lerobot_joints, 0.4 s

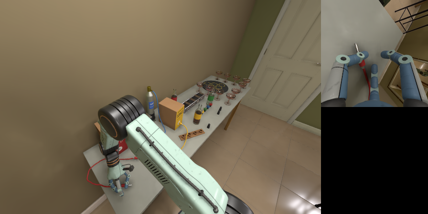R joints -15 50 98 17 57 -103, 354 169 29, -53 13 -84, -19 95 26, 35, tips 0 -25 146, 22 13 146, -22 13 147. Torso joints 306. Base. Head -38 38. Camera 38 157 772, 62 -49 -62, -62 -79 0
{"j1.pos": -15.0, "j2.pos": 50.5, "j3.pos": 97.8, "j4.pos": 16.5, "j5.pos": 56.9, "j6.pos": -102.6, "grip.pos": 24, "thumb_x.pos": 0.0, "thumb_y.pos": -24.9, "thumb_z.pos": 146.5, "index_x.pos": 22.1, "index_y.pos": 13.0, "index_z.pos": 146.1, "middle_x.pos": -22.3, "middle_y.pos": 12.7, "middle_z.pos": 146.6, "t1.pos": 306.2, "forward.pos": 0.0, "left.pos": 0.0, "turn_left.pos": 0.0, "pan.pos": -38.1, "tilt.pos": 38.1}

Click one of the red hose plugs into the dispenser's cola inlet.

{"j1.pos": -21.7, "j2.pos": 56.7, "j3.pos": 86.7, "j4.pos": 2.2, "j5.pos": 70.2, "j6.pos": -112.9, "grip.pos": 26, "thumb_x.pos": 0.0, "thumb_y.pos": -28.0, "thumb_z.pos": 147.6, "index_x.pos": 22.1, "index_y.pos": 13.1, "index_z.pos": 146.0, "middle_x.pos": -22.3, "middle_y.pos": 12.5, "middle_z.pos": 146.4, "t1.pos": 306.2, "forward.pos": 0.1, "left.pos": 0.0, "turn_left.pos": 0.0, "pan.pos": -38.1, "tilt.pos": 38.1}
